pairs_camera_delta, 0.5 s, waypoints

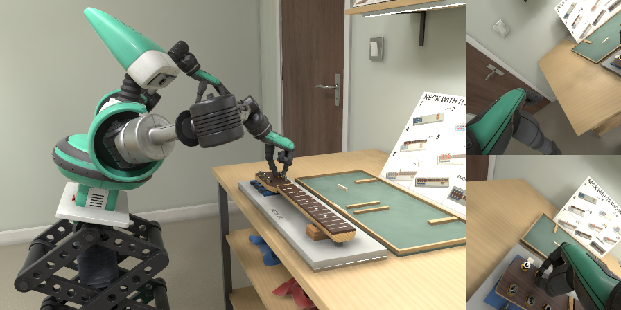R 138 50 1266, 4 97 26, 96 -11 25, 2, tips 15 34 124, 16 58 126, 6 45 62, -10 42 56, -22 41 51. L -73 -174 1542, 5 97 25, -96 11 -24, 96, tips 15 12 123, 21 -106 124, 4 -106 125, -13 -107 122, -28 -104 102. Base. Camera 432, -5 -97 -25

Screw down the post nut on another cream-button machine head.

R: position x=+0 y=+1 z=-1 rotation rx=+2.2 ry=+64.3 rz=+16.6 grip=-2 thumb thumb_x=+2 thumb_y=+16 thumb_z=-5 index index_x=+3 index_y=-15 index_z=-6 middle middle_x=+0 middle_y=+0 middle_z=+0 ring ring_x=+0 ring_y=+0 ring_z=+0 little little_x=+0 little_y=+0 little_z=+0 | L: position x=+0 y=+0 z=+0 rotation rx=-0.1 ry=+0.0 rz=+0.0 | base forward=+0 left=+0 turn_left=+0.0
